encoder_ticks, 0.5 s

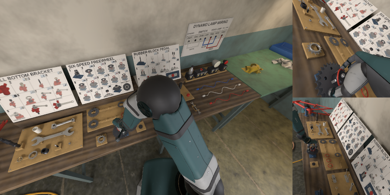R joints -53 32 129 -19 1, 332 392 68, 0 1 -100, 60 80 1, 40, tips 16 8 125, 15 83 125, 6 44 73. Torso joints 669. Base. Camera 17 181 796, 64 7 -77, 10 -99 0
1440,2415,3518,1831,2055,40,16,8,125,15,83,125,6,44,73,669,0,0,2048

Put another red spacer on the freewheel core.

1440,2395,3523,1846,2055,37,15,11,124,15,83,125,6,43,74,669,0,0,2048
